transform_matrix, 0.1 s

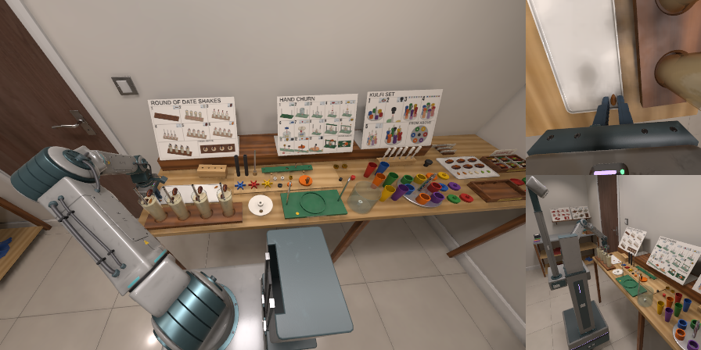R 375 -487 23, 0 0 -100, 7 100 0, 14. Base. Head -95 47. Camera -83 70 736, -6 -69 -73, -100 8 0
matrix: -0.997 0.074 -0.002 0.375 0.074 0.997 -0.001 -0.487 0.002 -0.001 -1.000 0.023; gripper: 0.014
base: 0.000 0.000 0.000
head: -1.654 0.812

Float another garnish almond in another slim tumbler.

matrix: -0.997 0.074 -0.002 0.374 0.074 0.997 -0.001 -0.489 0.002 -0.001 -1.000 0.018
head: -1.651 0.812
